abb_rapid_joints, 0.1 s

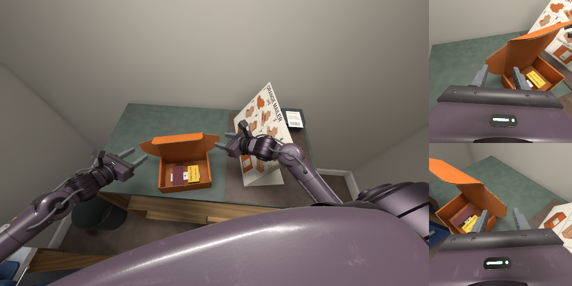R joints -16 28 -1 115 -37 -26 30, 498 -162 207, 70 46 -55, 55 -84 0, 55. L joints 12 66 -46 108 -8 1 50, 522 180 209, 66 -60 -45, -69 -73 -3, 55. Torso joints 942. Base. Head -16 56. Camera 123 -19 781, 53 -15 -83, -27 -96 0
T_ROB_R: MoveAbsJ [-15.8,27.7,-1.4,115.5,-36.7,-25.6,29.7], vmax, fine, tool0;
T_ROB_R: g_MoveTo 54.7;
T_ROB_L: MoveAbsJ [12.1,65.7,-46.4,107.5,-7.8,0.7,50.5], vmax, fine, tool0;
T_ROB_L: g_MoveTo 54.5;
Set_torso [942.4];
Set_base [0.0,0.0,0.0];
Set_head [-15.9,56.1];

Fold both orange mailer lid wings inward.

T_ROB_R: MoveAbsJ [-15.9,27.8,-1.3,115.5,-36.7,-25.6,29.7], vmax, fine, tool0;
T_ROB_L: MoveAbsJ [22.9,62.4,-47.1,99.2,-24.6,5.8,50.5], vmax, fine, tool0;
Set_base [0.0,0.1,0.0];
